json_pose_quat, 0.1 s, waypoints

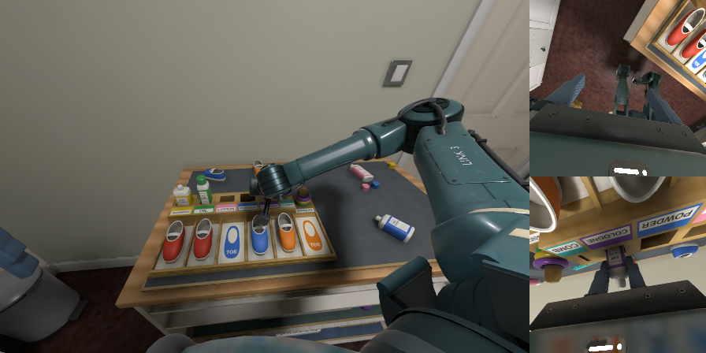R 506 -237 84, 65 -27 -71, 38 92 1, 29. L 330 237 252, 0 0 -100, 0 -100 0, 110. Base. Camera 109 -37 461, 73 -35 -59, -43 -90 0
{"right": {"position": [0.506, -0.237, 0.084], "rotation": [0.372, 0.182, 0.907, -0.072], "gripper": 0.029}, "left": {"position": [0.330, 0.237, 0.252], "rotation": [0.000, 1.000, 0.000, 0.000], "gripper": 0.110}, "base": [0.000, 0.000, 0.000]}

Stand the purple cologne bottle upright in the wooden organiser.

{"right": {"rotation": [0.369, 0.188, 0.907, -0.074], "gripper": 0.039}, "base": [0.001, 0.000, 0.000]}
